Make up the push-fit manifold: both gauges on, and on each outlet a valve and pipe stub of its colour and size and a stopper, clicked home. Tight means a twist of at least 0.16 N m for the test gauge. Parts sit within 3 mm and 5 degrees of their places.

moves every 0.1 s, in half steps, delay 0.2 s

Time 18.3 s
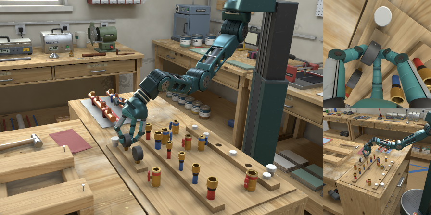C522 R477635503483598490586520548012t500470653i505503651m495503651e543595567

R442456549502512500500
R426464565502514498500
R420470578502516498500
R423470582502516498500
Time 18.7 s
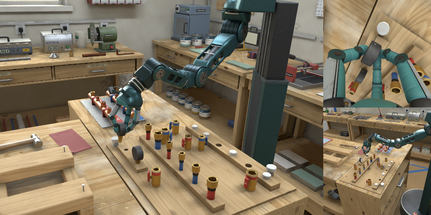C522 R470625508482598491588520544011t500470652i505503651m495503651e538591568

R427470585502516498500
R429472587502516498500
R432474590502516498500
R436474592502516498500
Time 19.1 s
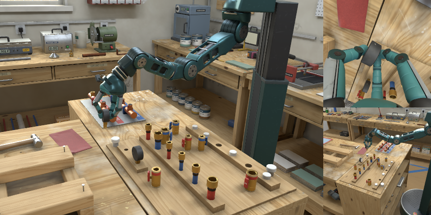C522 R454619524484598494592517534011t500470652i505503651m495503651e528585574

R441474595502516498500
R443474597500518498500
R448476600499518496500
R452476602499516496500
